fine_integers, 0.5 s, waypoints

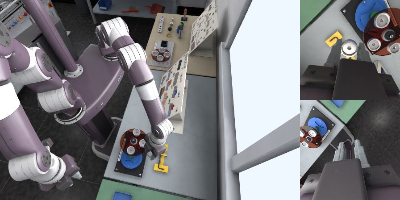R 229 -402 1131, 1 0 -100, -46 -89 0, 23. L 419 -182 949, -14 -21 -97, -79 61 -1, 39. Base. Camera 520 -375 1737, -23 50 -84, 93 38 -3
22903,-40238,113086,30526,-7362,127,2337,41941,-18195,94859,12888,-26159,1822,3911,0,0,0

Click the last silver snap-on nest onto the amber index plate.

22871,-40236,113101,30515,-7359,149,2337,27554,-17648,94041,6982,-28290,857,2908,2,1,3
